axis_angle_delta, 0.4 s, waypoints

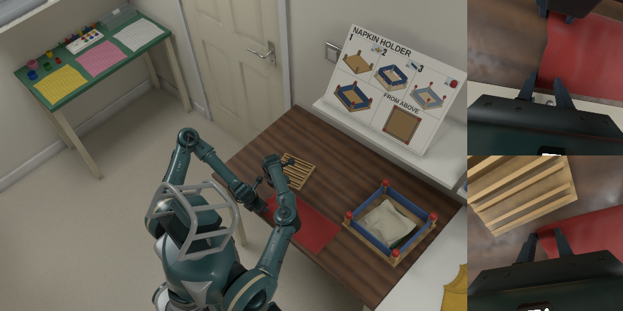R 524 124 774, 9 -5 -99, 2 -100 5, 36. L 404 117 776, 34 -3 -94, 1 -100 4, 36. Base. Camera -169 -658 2369, 33 53 -78, 73 -67 -14

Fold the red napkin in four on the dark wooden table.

right position: 0.1 -0.4 -0.1; rotation: -0.76 -0.32 -0.56 0.6; gripper: 2.8
left position: 0.0 -0.3 -0.2; rotation: -0.98 0.21 -0.05 0.7; gripper: 2.8
base: 0.0 0.0 0.0
